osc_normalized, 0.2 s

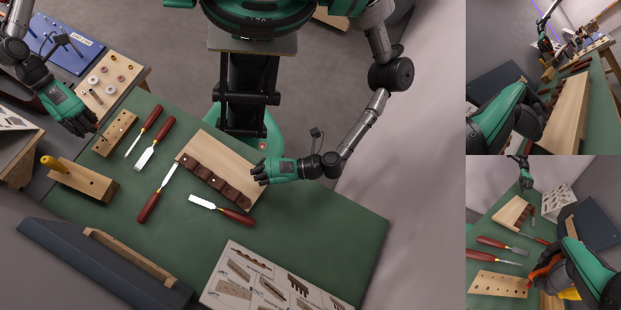R 336 -447 1030, 1 5 -100, 66 75 4, 30, tips 16 17 124, 21 58 124, 3 66 125, -12 62 121, -28 84 110. L 431 33 928, 3 -50 -87, -6 87 -50, 0, tips 21 -44 81, 18 -48 125, 6 -44 74, -10 -40 66, -22 -39 60. Base. Camera 663 -55 1732, -33 2 -94, -5 100 4

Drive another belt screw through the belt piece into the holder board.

[0.000, 0.000, 0.000, 0.000, 0.000, 0.000, 0.68, 0.000, 0.000, 0.000, 0.000, 0.000, 0.000, 0.000, 0.000, 0.000, 0.000, 0.000, 0.000, 0.000, 0.000, 0.000, 0.000, 0.000, 0.000, 0.000, 0.000, 0.000, 1.00, 0.000, 0.000, 0.000, 0.000, 0.000, 0.000, 0.000, 0.000, 0.000, 0.000, 0.000, 0.000, 0.000, 0.000, 0.000, 0.000, 0.000, 0.000]
